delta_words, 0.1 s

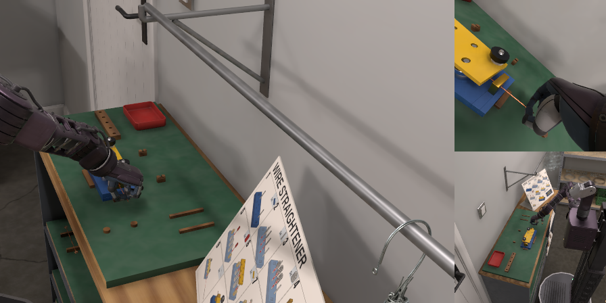R -197 798 1237, -1 100 4, 91 0 41, 0, tips 15 33 90, 16 43 92, 6 38 53, -9 36 47, -18 35 43. Base. Camera 841, 1 47 88, 100 -3 0

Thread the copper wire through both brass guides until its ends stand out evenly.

R left 5 up 1 away 10 tipaway 0t502507496i501494496m500500500r500500500l501500501 B500500500
